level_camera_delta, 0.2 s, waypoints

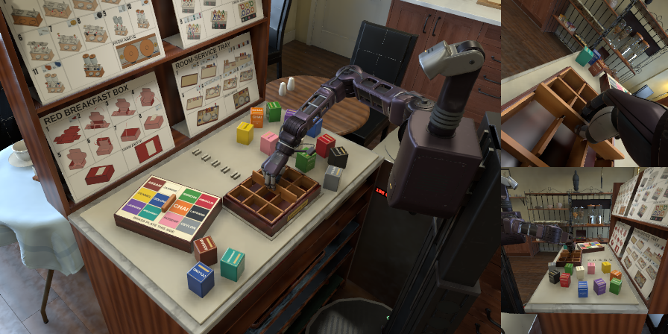R 104 918 1012, -4 100 -1, -65 -3 -76, 0, tips 13 32 104, 20 45 105, 6 45 105, -9 35 47, -18 35 43. Base. Camera 994, 2 64 77, 100 -3 0

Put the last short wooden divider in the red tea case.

R500506500501500501499t502513494i497493497m499493496r500500500l501499501 B500500500
